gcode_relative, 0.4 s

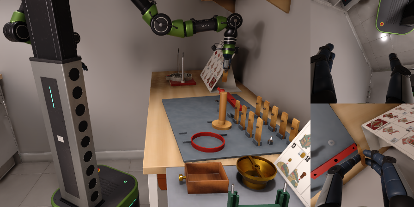R 387 -716 1059, 44 16 -88, 88 13 46, 3, tips 0 -11 145, 12 10 146, -12 10 147. L 191 219 985, 30 0 -95, -95 0 -30, 126, tips 0 75 145, 12 -74 147, -12 -74 147. Base. Camera -854 -1028 1339, 79 49 -36, 51 -86 -4

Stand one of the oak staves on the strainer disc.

T1 G91 G1 X11.9 Y35.4 Z-12.7 A-1.8 B-2.1 C15.8 S0.0
T2 G91 G1 X0.3 Y0.1 Z-0.1
